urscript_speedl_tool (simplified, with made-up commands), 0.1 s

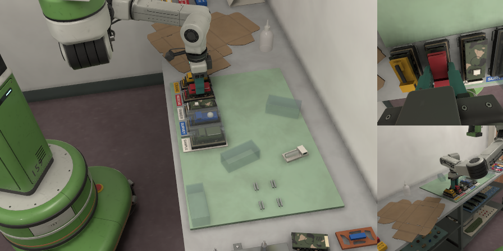R -31 872 1046, 0 100 0, 12 0 -99, 31. Base. Camera 935, -6 71 70, 100 8 0

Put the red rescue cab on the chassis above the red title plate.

speedl(in_tool([-0.001, 0.002, 0.027, 0.00, 0.00, 0.00]), a=5)
rq_move(194)
set_base([0.000, 0.000, 0.00])
